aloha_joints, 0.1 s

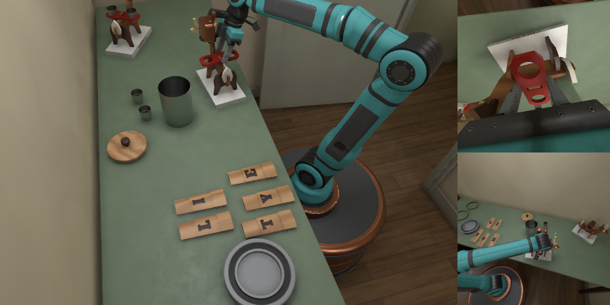R joints 58 -18 114 19 76 -67, 355 -342 151, 34 3 -94, -9 100 0, 51. Camera 628 664 894, -18 -60 -78, -96 29 0
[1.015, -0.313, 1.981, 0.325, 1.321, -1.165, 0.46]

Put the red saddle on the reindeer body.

[1.015, -0.313, 1.992, 0.326, 1.311, -1.169, 0.38]
